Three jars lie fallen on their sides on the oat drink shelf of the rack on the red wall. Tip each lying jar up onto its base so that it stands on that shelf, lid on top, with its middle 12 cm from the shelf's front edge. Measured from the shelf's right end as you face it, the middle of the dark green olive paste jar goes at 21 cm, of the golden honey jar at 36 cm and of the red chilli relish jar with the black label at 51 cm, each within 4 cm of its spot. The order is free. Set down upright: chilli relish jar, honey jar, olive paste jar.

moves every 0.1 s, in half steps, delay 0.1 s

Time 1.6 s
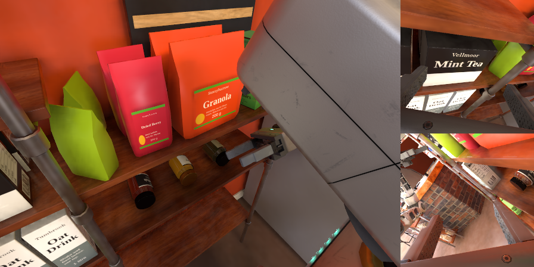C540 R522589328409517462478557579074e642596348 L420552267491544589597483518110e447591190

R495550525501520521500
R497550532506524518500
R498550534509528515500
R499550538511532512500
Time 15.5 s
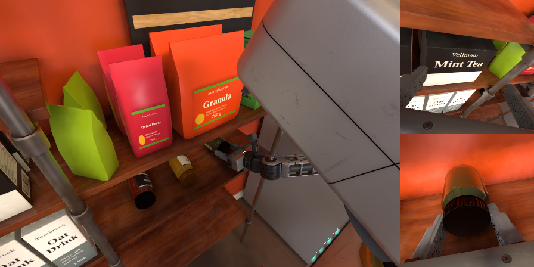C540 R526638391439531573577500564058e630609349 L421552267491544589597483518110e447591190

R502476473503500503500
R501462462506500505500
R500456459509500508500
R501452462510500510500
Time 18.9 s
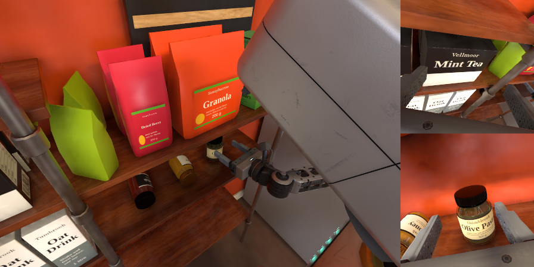C540 R525622372438509578578500563076e630615345 L421552267491544589597483518110e447591190

R449524417488510490500
R439528423488510490500
R435530428486512491497
R431532435486512491500
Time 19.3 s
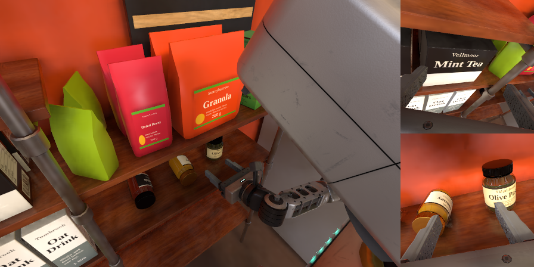C540 R514628352445521581583500556074e605633335 L421552267491544589597483518110e447591190

R430532447486510491500
R443528481491506495500
R461524512495502496500
R481514520
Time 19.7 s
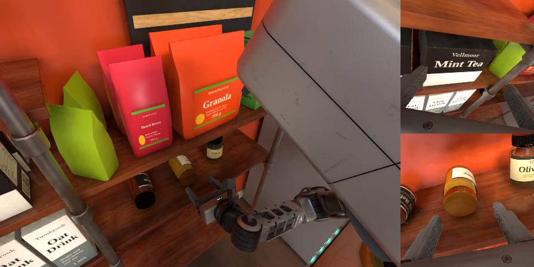C540 R501634345452530583587500550073e590636328 L420552267491544589597483518110e447591190

hold
hold
hold
R488504518500500500496
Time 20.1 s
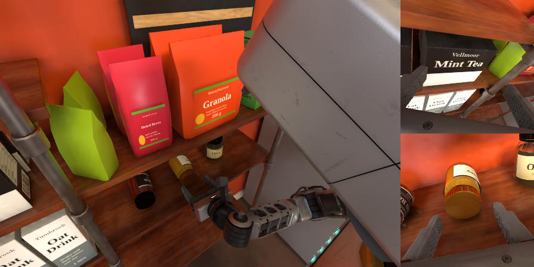C540 R499635346452531582586500550073e590636329 L420552267491544589597483518110e447591190

R475510534
R470510540500500500497
R474510535
R482504522
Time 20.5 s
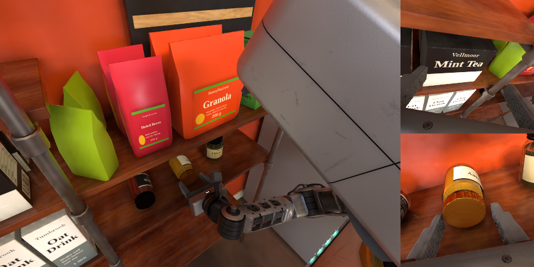C540 R494637353453531582587500550066e587634331 L421552267491544589597483518110e447591190

hold
hold
R501500498500500500496
hold
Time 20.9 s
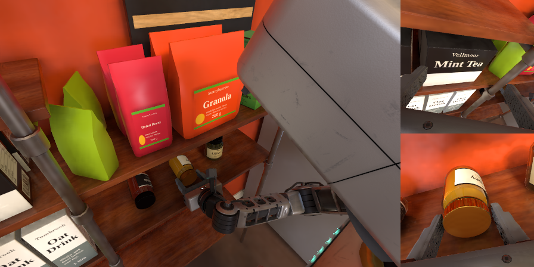C540 R493637355452531582586500550062e586634331 L421552267491544589597483518110e447591190

R500500500500500500496
hold
R500500500500500500496
hold
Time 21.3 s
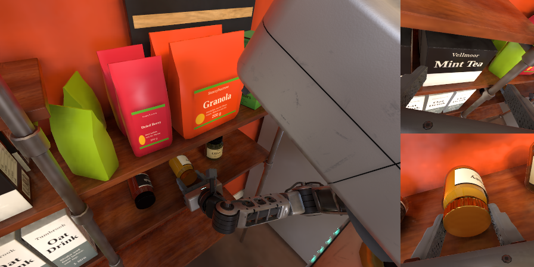C540 R493637355452531582586500550059e586634331 L421552267491544589597483518110e447591190

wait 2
R501482498503500503500
R503464497506500505500
R503444497512500507500
R504436495514500509500
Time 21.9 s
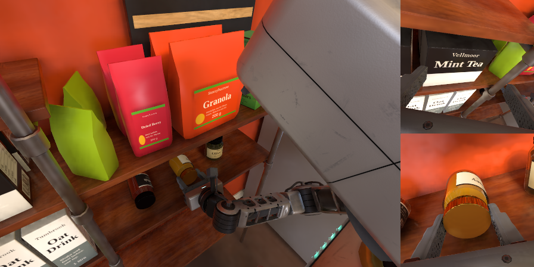C540 R493634355452529583587500550059e586634331 L420552267491544589597483518110e447591190

R503440497514500509500
R503452497512500507500
R501472498
hold
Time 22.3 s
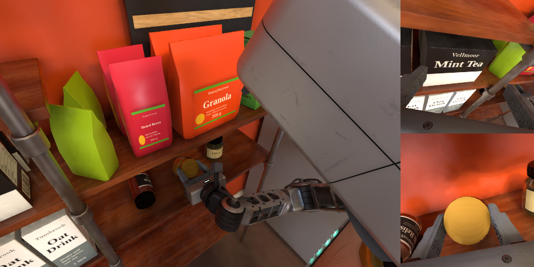C540 R494622354451518585587500550059e585632333 L420552267491544589597483518110e447591190

R500496500502500501506
hold
hold
hold
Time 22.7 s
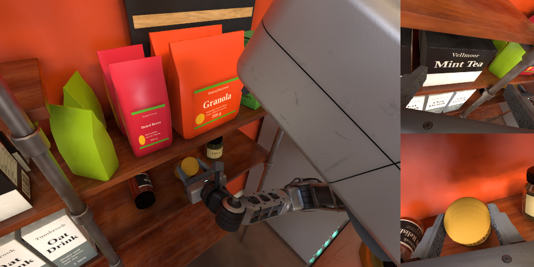C540 R494621354451517585587500550058e585632333 L420552267491544589597483518110e447591190

hold
R494496511503500503500
R485492524507500504500
R481490536509500505500
R478494539509500505500
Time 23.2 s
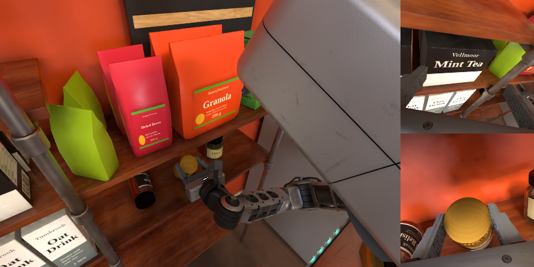C540 R491620357450514586587500550058e584631335 L421552267491544589597483518110e447591190

R478498539509500505500
R479500537507500504500
R482504532
R486504527504500501500
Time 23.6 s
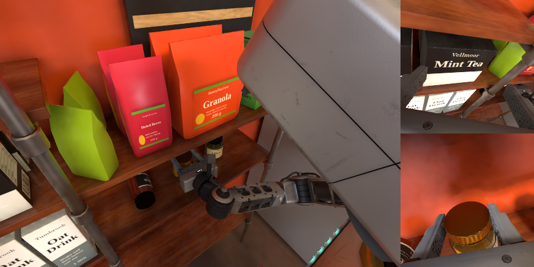C540 R487620365450508586586500550058e582629338 L420552267491544589597483518110e447591190

R490504518
R493504512500500500518
hold
hold
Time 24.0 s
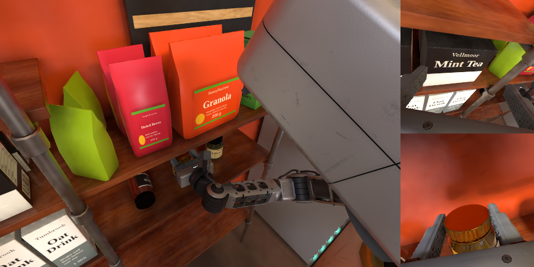C540 R485620369450507586587500550076e582628338 L421552267491544589597483518110e447591190

R500500500
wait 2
R513500477
R527500452
R536500428
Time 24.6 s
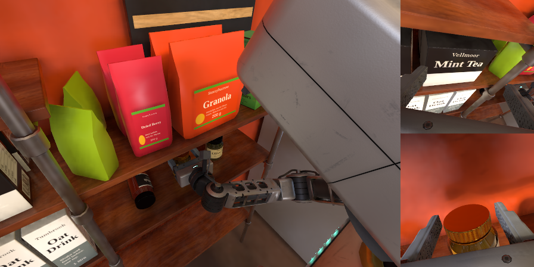C540 R486620367450507586587500550076e582629338 L420552267491544589597483518110e447591190

R535502417498502499500e508520475
R517508410495502496500
R494516407491502495500
R470522410489502494500
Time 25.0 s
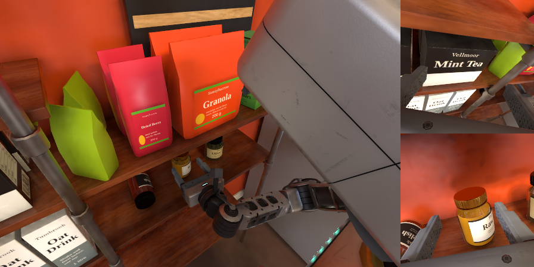C540 R492621351450509586587500550076e583633332 L421552267491544589597483518110e447591190

R452526416488502493500
R442528423485504493500
R436530427484504492497
R431534435484502492500e428482443
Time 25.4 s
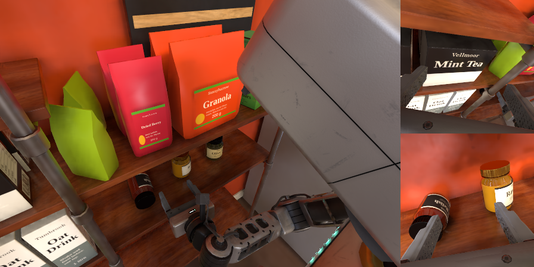C540 R483626333453519586588500548076e570635318 L421552267491544589597483518110e447591190

R433536450485502493500e431470464
R446530484491500495500e452474486
R463524513494500498500
R482514522
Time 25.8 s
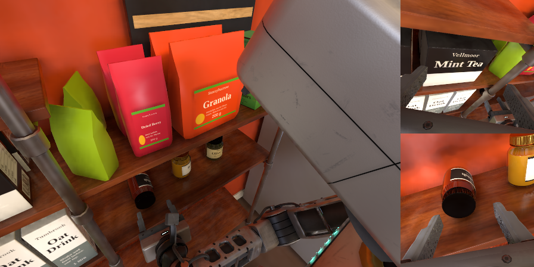C540 R469634323456530585589500546073e556630310 L420552267491544589597483518110e447591190

hold
hold
R500500500
R497502503500498500496
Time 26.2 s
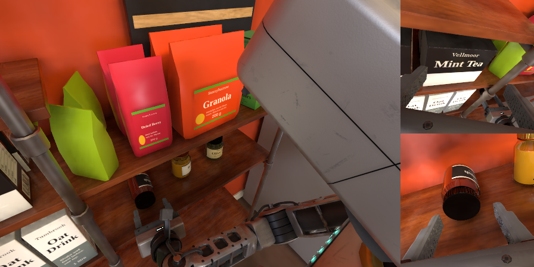C540 R467635325456531584589500546073e555630310 L420552267491544589597483518110e447591190

R487506515
R476508532500500500497
R469510537
R473510532
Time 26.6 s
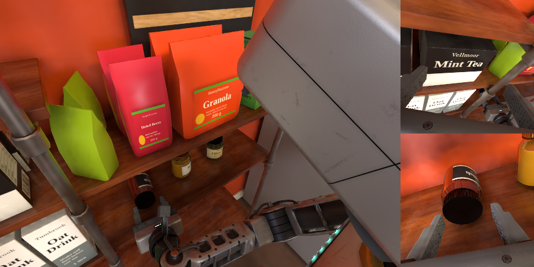C540 R465636329456531584589500546067e554629311 L421552267491544589597483518110e447591190

R485506521
hold
hold
R500502500500500500496
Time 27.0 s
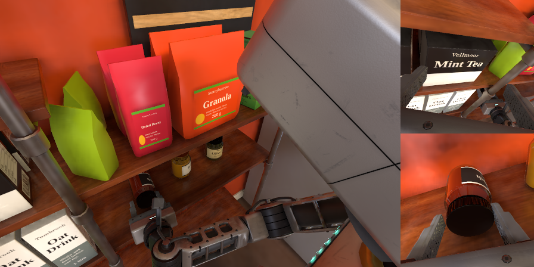C540 R461637333456531584589500546067e553627312 L421552267491544589597483518110e447591190

hold
hold
R498500499500500500496
hold
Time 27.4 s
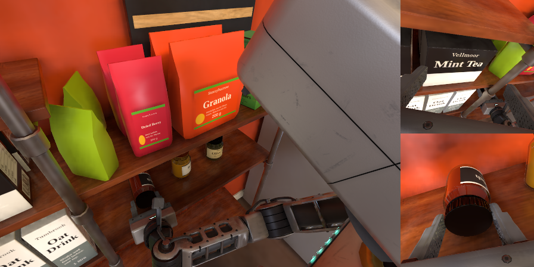C540 R461638333456531584589500546059e553627312 L421552267491544589597483518110e447591190

R500500500500500500496
R500500500
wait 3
R501482498504500501500
R503462497507500504500
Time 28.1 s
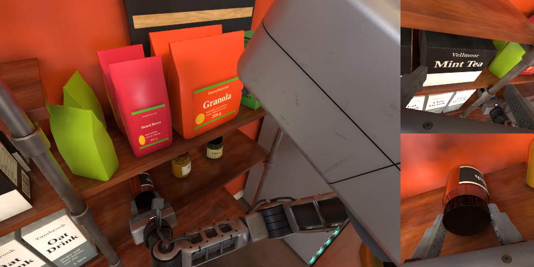C540 R461638333456531584589500546059e553627312 L420552267491544589597483518110e447591190

R504442495511500506500
R505438494515500507500
R504442495515500507500
R504452498512500507500
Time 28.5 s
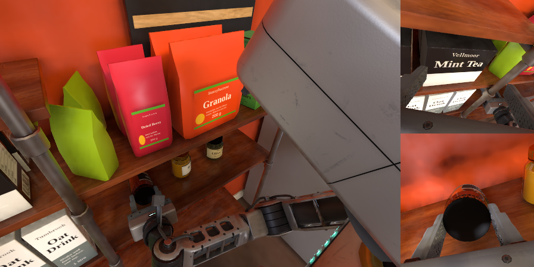C540 R462627332455522587589500546058e552626314 L420552267491544589597483518110e447591190

R503470500506500505506
hold
R500496500503500500500
hold
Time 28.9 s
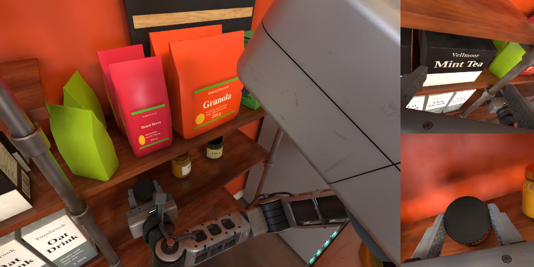C540 R462622332455518587589500546058e551625315 L420552267491544589597483518110e447591190

hold
hold
R494496511503500503500
R488492524506500505500
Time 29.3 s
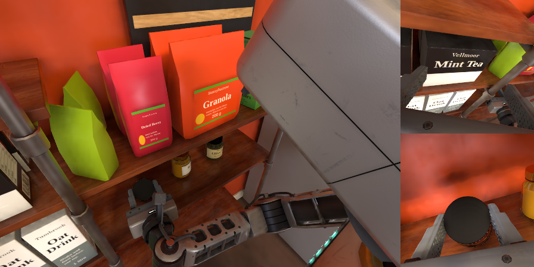C540 R462621332455518587589500546058e551625315 L420552267491544589597483518110e447591190

R482492534509500505500
R480492540509500505500
R480496540509500505500
R481500539509500505500
